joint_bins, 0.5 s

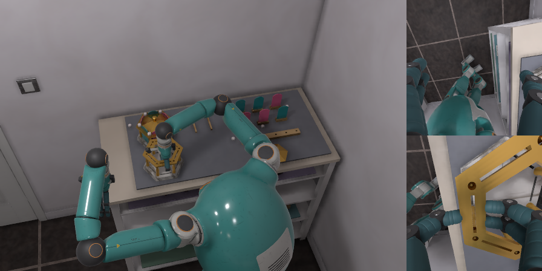R joints 108 39 -69 103 -86 95 -62, 434 -2 104, 4 -1 -100, 86 -51 4, 24, tips 0 -22 129, 12 19 130, -12 19 130. L joints 124 101 -69 115 -58 111 4, 355 340 287, 0 1 -100, 73 -69 -1, 126, tips 0 75 145, 12 -74 147, -12 -74 147. Torso joints 435. Base. Camera -521 710 1682, 46 -46 -76, -69 -72 1

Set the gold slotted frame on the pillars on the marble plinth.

126 128 126 129 125 126 129 19 128 128 128 128 128 128 128 128 128 128 128 128 128 128 128 128 255 128 128 128 128 128 128 128 128 128 128 128 128 128
